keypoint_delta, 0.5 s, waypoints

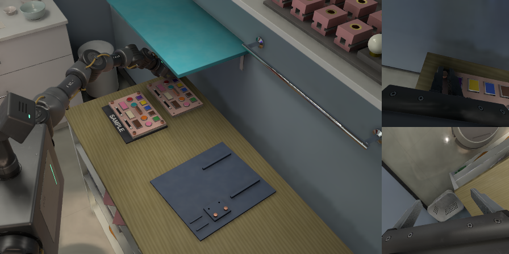R -55 1032 348, 0 100 0, -14 0 99, 110. L -80 1253 1667, 62 69 38, 52 0 -85, 12. Base. Camera 1289, 0 69 72, 100 0 0

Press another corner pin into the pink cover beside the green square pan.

R500500500 L500492500508500488492500514
